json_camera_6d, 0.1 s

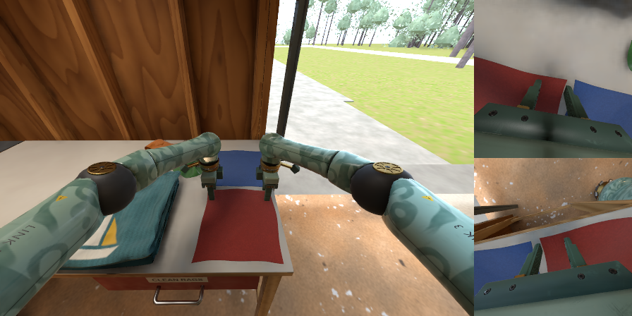R 113 134 649, -1 83 56, 0 56 -83, 44. L -95 132 653, 0 83 56, -1 -56 83, 45. Base. Head 0 36. Camera 1319, 0 -81 -58
{"right": {"position": [0.113, 0.134, 0.649], "rotation": [1.000, 0.007, 0.004, -0.001, 0.557, -0.830], "gripper": 0.044}, "left": {"position": [-0.095, 0.132, 0.653], "rotation": [-1.000, 0.004, -0.004, -0.006, -0.560, 0.828], "gripper": 0.045}, "base": [0.000, 0.000, 0.000], "head": [-0.001, 0.620]}

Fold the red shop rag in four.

{"right": {"position": [0.113, 0.139, 0.648], "rotation": [1.000, 0.007, 0.004, 0.000, 0.547, -0.837], "gripper": 0.036}, "left": {"position": [-0.095, 0.143, 0.652], "rotation": [-1.000, 0.003, -0.003, -0.004, -0.545, 0.838], "gripper": 0.036}, "base": [0.000, 0.000, 0.000], "head": [-0.001, 0.620]}
